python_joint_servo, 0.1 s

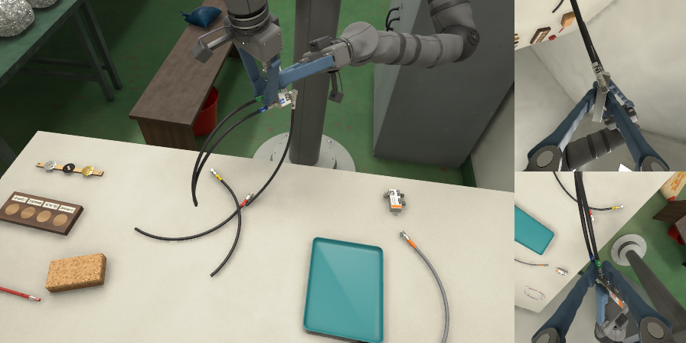R joints 90 4 -60 39 134 -145 -47, 665 -77 279, -13 11 -98, -66 -75 0, 10. L joints 40 26 -55 110 -8 -28 32, 626 -58 282, 75 -65 12, 49 66 57, 16. Camera 1228 13 753, -61 -13 -78, -16 99 -4
right.servo_j([1.572, 0.078, -1.049, 0.676, 2.330, -2.526, -0.828])
right.gripper.move(0.010)
left.servo_j([0.696, 0.459, -0.965, 1.919, -0.137, -0.486, 0.553])
left.gripper.move(0.016)

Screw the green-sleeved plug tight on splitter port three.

right.servo_j([1.569, 0.083, -1.050, 0.688, 2.333, -2.526, -0.823])
right.gripper.move(0.022)
left.servo_j([0.693, 0.458, -0.961, 1.920, -0.140, -0.487, 0.554])
left.gripper.move(0.000)
